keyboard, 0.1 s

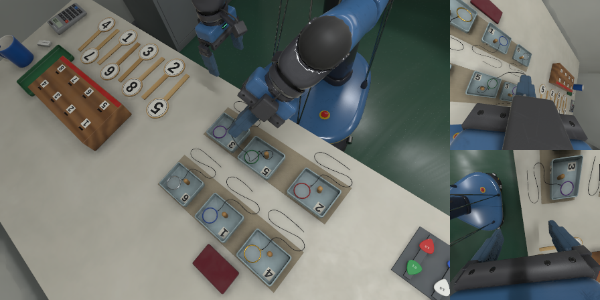R -115 565 526, 1 100 -6, -62 -4 -79, 94. L -79 492 271, -71 67 -21, -68 -58 45, 0. Camera 699, -19 89 41, 98 20 0

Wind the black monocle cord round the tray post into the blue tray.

L> d5 f4 w1 i1
